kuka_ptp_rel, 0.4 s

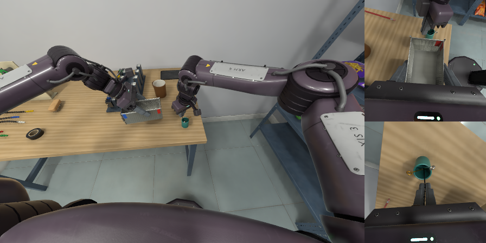R joints 101 5 -106 74 -66 8 118, 561 66 66, 17 17 -97, -69 72 0, 2. L joints 101 72 -94 108 -62 26 -116, 501 214 156, 19 -59 -79, -95 -32 1, 70. Torso joints 656. Base. Head 7 51. Camera 132 12 541, 62 7 -78, 12 -99 0

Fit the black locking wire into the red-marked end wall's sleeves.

R: PTP_REL {A1 1.58, A2 -2.91, A3 0.75, A4 -4.92, A5 -1.81, A6 2.73, A7 -1.61}
R: GRIP(0.0)
L: PTP_REL {A1 0.00, A2 0.06, A3 0.00, A4 0.02, A5 0.00, A6 0.02, A7 -0.04}
L: GRIP(59.7)
